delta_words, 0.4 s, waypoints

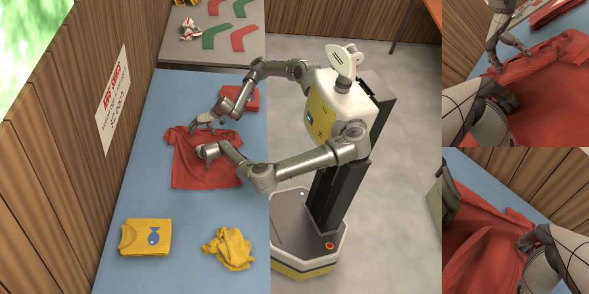R -32 1569 1506, 0 100 0, -100 0 6, 104, tips 9 -10 133, 25 112 135, 6 113 135, -12 113 132. L -16 1574 1311, 0 100 1, 37 1 -93, 69, tips 12 -8 134, 25 -93 135, 7 -93 135, -11 -94 131. Base. Camera 1590, 3 74 67, 100 -4 0

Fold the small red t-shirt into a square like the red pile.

R left 1 down 3 away 18 tipaway 0 close 1t500500500i500500500m500499500r500500500 L down 3 tipaway 0 open 2t500500500i500499500m500497501r500500500
